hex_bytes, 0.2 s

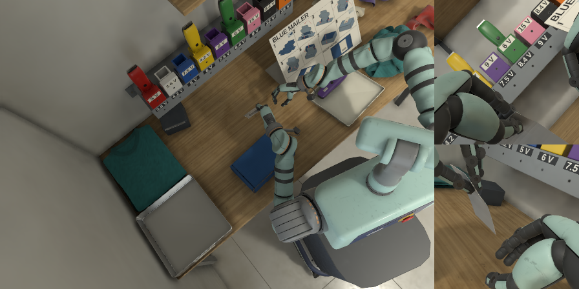R 40 1145 590, -36 86 -35, -88 -19 43, 18, tips 13 24 104, 18 54 105, 4 56 105. L -35 1087 540, -33 71 62, 30 71 -64, 0, tips 13 -34 104, 18 -42 105, 3 -43 105. Base. Camera 1268, -18 92 34, 98 19 0

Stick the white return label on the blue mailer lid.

7EC80A7F78057FA7F8D447FA7D880C80581A8068008008008168027F8800800800FFF800800800800800800800800800800800800
